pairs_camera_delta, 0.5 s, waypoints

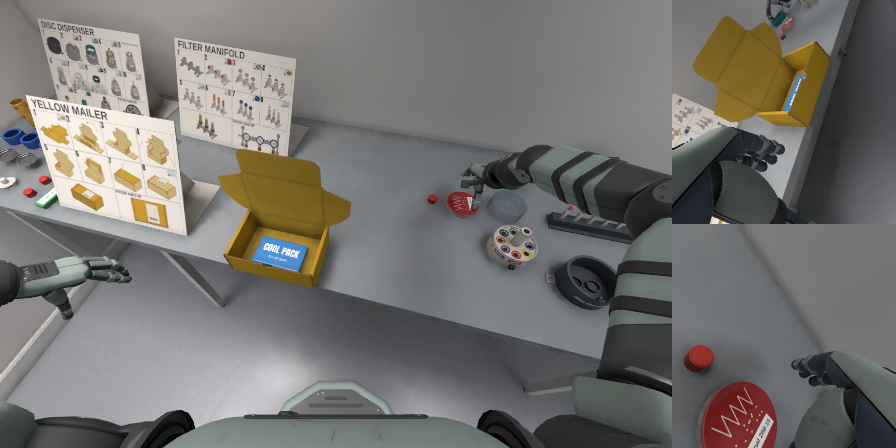R 366 -90 786, 0 58 82, 9 -81 57, 81, tips 13 -23 96, 17 102 98, 3 103 97, -11 103 95. L -428 128 511, 0 57 82, -71 58 -40, 81, tips 13 10 103, 18 -89 104, 3 -89 105, -10 -90 102. Base. Head 0 55. Camera 1466, 0 -57 -82

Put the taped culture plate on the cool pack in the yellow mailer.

R: position x=+3 y=+34 z=+53 thumb thumb_x=+0 thumb_y=+0 thumb_z=+0 index index_x=+0 index_y=+2 index_z=-3 middle middle_x=+0 middle_y=+0 middle_z=+0 ring ring_x=+0 ring_y=+0 ring_z=+0 | L: position x=+0 y=+0 z=+0 rotation rx=+0.1 ry=+0.0 rz=+0.0 grip=-1 thumb thumb_x=+0 thumb_y=+0 thumb_z=+0 index index_x=+0 index_y=+0 index_z=+0 middle middle_x=+0 middle_y=+0 middle_z=+0 ring ring_x=+0 ring_y=+0 ring_z=+0 | base forward=+0 left=+0 turn_left=+0.0 | head pan=+0.0 tilt=-0.1
